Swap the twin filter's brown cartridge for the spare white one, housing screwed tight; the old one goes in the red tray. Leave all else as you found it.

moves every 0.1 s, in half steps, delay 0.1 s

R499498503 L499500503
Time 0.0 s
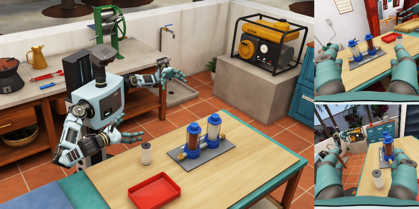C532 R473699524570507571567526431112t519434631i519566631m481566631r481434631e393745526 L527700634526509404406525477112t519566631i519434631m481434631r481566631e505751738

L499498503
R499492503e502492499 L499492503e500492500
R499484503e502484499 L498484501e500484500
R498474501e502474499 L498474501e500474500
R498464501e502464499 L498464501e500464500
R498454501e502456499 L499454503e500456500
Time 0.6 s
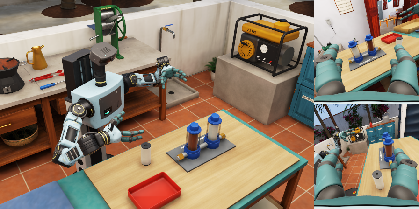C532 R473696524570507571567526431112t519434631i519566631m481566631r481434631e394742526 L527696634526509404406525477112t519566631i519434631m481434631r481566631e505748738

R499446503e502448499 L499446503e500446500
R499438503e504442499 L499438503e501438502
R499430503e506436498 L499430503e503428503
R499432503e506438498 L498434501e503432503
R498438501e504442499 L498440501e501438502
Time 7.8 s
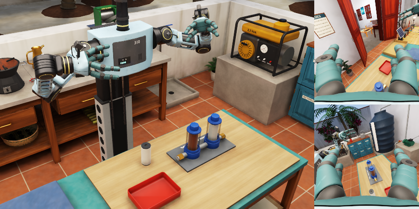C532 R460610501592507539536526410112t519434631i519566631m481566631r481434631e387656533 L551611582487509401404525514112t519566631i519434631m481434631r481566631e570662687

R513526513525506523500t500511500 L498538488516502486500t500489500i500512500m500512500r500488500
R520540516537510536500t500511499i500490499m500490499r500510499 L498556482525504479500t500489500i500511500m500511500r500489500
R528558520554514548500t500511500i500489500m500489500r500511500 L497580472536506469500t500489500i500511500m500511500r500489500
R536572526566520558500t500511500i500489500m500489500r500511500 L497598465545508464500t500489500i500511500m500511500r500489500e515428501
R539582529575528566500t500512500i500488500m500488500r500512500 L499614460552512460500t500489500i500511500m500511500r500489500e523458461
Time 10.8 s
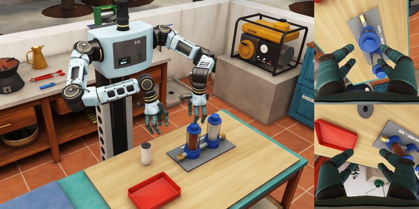C532 R505703529526595484553500585053t519465632i519534631m481534631r481466631e416664530 L549701549500600500478500597052t519534631i519466631m481466631r481534631e563659624

hold
L499500503
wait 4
L497498505
R497498503
hold
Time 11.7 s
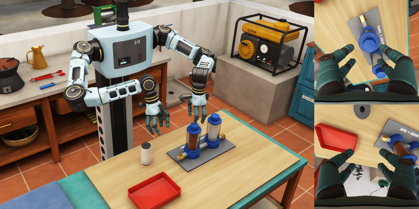C532 R506704530525595482557500582053t519465632i519534631m481534631r481466631e417665530 L549701549500600500477500597052t519534631i519466631m481466631r481534631e563659624

L499498503
hold
hold
L499506503t500496499i500506499m500506499r500494499
L497514505t500483496i500526493m500526493r500474493
L494528508t500493499i500510499m500510499r500490499
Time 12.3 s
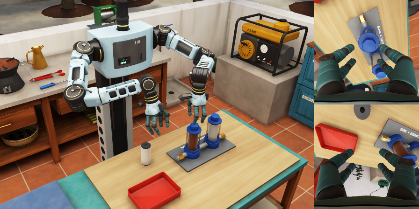C532 R505704530525595482557500582053t519465632i519534631m481534631r481466631e417665530 L549702549500600500477500597042t519530630i519472630m481472630r481528630e563659624

L495538510t500480494i500529490m500529490r500472490
L493548511t500507502i500489503m500489503r500511503
L495554510
L496552508500502500500
L497544505t500505501
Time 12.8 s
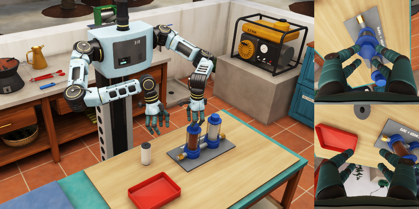C532 R506704530525595482557500582053t519465632i519534631m481534631r481466631e417665530 L548711551500600500478500597038t519529631i519474631m481474631r481526631e563663626

L497532505
L499520503
L499510503
hold
hold
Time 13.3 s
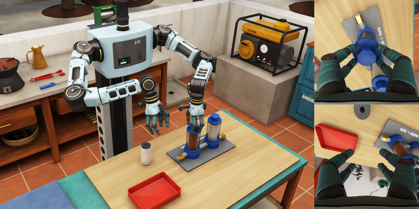C532 R506704530525595482557500582053t519465632i519534631m481534631r481466631e417665530 L548716551500600500478500598043t519530631i519470631m481470631r481530631e563664626

hold
L499498503501498502500t500494500i500506500m500506500r500494500
Lt500488500i500512500m500512500r500488500
Lt500488500i500512500m500512500r500488500
hold
Lt500492497i500515494m500517494r500484494
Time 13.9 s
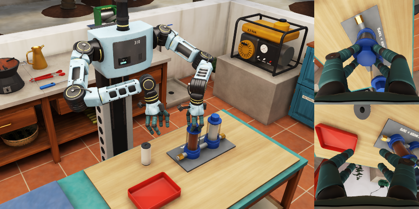C532 R506704530525595482557500582053t519465632i519534631m481534631r481466631e417665530 L548716551499600500478500597024t519520631i519479632m481477632r481522632e563665626

Lt500481490i500531483m500534482r500467482
Lt500476487i500538476m500541475r500460475
L499498503500496500500t500478488i500535478m500539476r500461476
L499496503500480500500m500538477r500462477
L499496503500456500500t499479490i500534479e493512498
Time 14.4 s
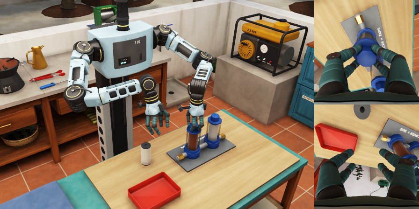C532 R506704530525595482557500582053t519465632i519534631m481534631r481466631e417665530 L548716551500600500477500597018t519517629i519483630m481480631r481520631e562665626

L499496503500420500500t499476487i500538474m500542472r500458472
L499496503500390500500t499473485i500542470m500545467r500455467
L499496503500368500500t499470482i500545464m500548461r500452461
L499496503500358500500
L497496503500356500500
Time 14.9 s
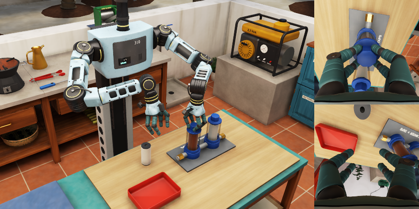C532 R506704530525595482557500582053t519465632i519534631m481534631r481466631e417665530 L548716551500600500419499558017t519516629i519483630m481481631r481519631e561668626

L497496503500356500500e487522498
Re501494497 L497496505500356500500
L497496505500356500500
L497496503500356500500
L495496504500356500500
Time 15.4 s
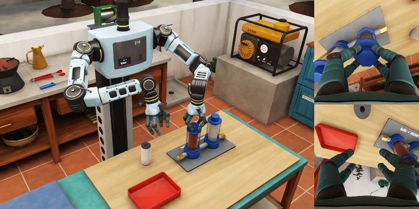C532 R506704530525595482557500582053t519465632i519534631m481534631r481466631e417664530 L548716551500600500406500465017t519516629i519483630m481481631r481519631e559672626

L495496504500356500500e482522496
L495496504500356500500
L495496504500356500500e490510495
L495496504500356500500e499498496
L494496502500356500500
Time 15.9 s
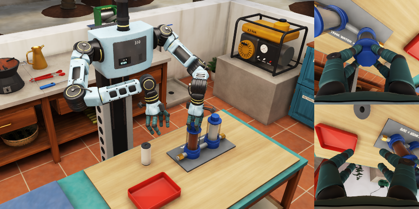C532 R506704530525595482557500582053t519465632i519534631m481534631r481466631e417664530 L548716551499600500478500402017t520516629i519483630m481481630r481519631e557675626

L494496502500356500500e498498494
L494496502500356500500t499472483e499498496
L494496502500356500500
L494496502500356500500e501494496
L496496499502356499500
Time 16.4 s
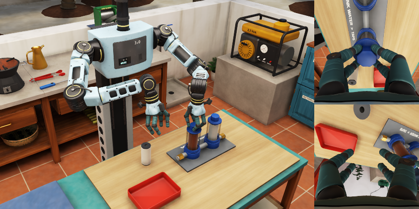C532 R506704530525595482557500582053t519465632i519534631m481534631r481466631e417664530 L548716551499600500562500421017t520516628i519483630m481481630r481519631e557675626

L496496499502356499500e500492494
L496496499500356500500
L496496499500356500500e501494496
L496496499500356500500
L497496499500358500500
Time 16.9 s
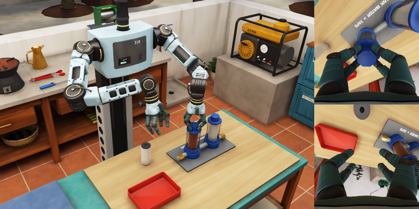C532 R506704530525595482557500582053t519465632i519534631m481534631r481466631e417664530 L548716551500600500598500518017t520516628i519483630m481481630r481519631e557675626

L498496501500360500500
L498496501500380500500
L498496501500404500500
L498496501501440502500
hold
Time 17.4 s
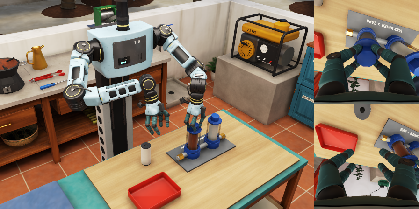C532 R505704530525595482557500582053t519465632i519534631m481534631r481466631e417664530 L548716551500600500561500579017t520516628i519483630m481481630r481519631e555677626

L498496501500488500500
hold
Lt498472484i501545464m501548461r501452461
hold
Lt499485493i501527486m501529485r501471485
Lt501500500i500499500m500501500r500500499
L498496501501502502500t500502500i500498500m500498500r500502500
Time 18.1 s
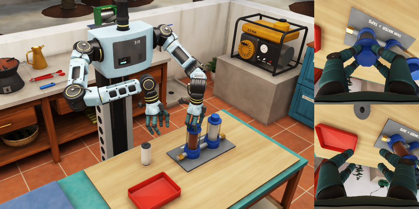C532 R506704530525595482557500582053t519465632i519534631m481534631r481466631e417664530 L548716551500600500554500584018t519517629i519483630m481480631r481520631e554678626

Lt500503500i500496500m500496500r500503500
Lt499508501i500491500m500492500r500507500
Lt499511501i500489500m500491500r500508500
L499498503500506500500t499512502m500493500r500508500
L499500503500516500500t499506501i500495501m500497500r500503500
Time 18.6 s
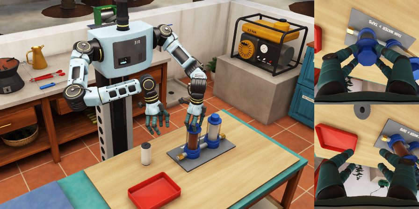C532 R505704530525595482557500582053t519465632i519534631m481534631r481466631e417664530 L548715551499600500555500584040t519529630i519472630m481471631r481529631e554678625

L501500502499540498500t499501501
L501498502499568498500r500499500
L501498504500596500500
L499498504500618500500
L499498503500630500500
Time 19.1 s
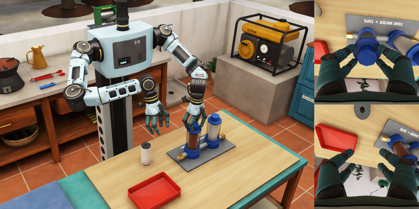C532 R506704530525595482557500582053t519465632i519534631m481534631r481466631e417664530 L548715551500600500587500550044t518530631i519470631m481470631r481530631e556675626

L499498503498638501500
L499498503498640501500
L499500503500642500500
L499500503500642500500
L499500503500642500500
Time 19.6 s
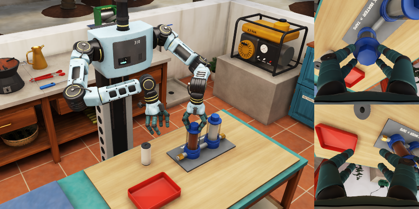C532 R506704530525595482557500582053t519465632i519534631m481534631r481466631e417664530 L548715551500600500595500468044t518530631i519470631m481470631r481530631e559671626

L499498503500642500500
L499498503500642500500
L499498503500642500500
L499498503498642501500
L499498503498642501500
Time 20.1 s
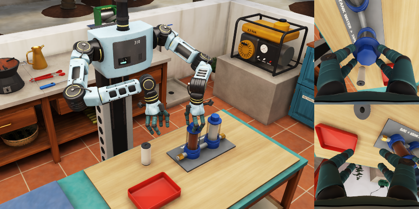C532 R506704530525595482557500582053t519465632i519534631m481534631r481466631e417664530 L548715551500600500526500404043t518530631i519470631m481470631r481530631e561667626

L499498503498642501500
L499498503500642500500
L499500503500642500500
L501498502500636500500
L501498502498626501500e501494497
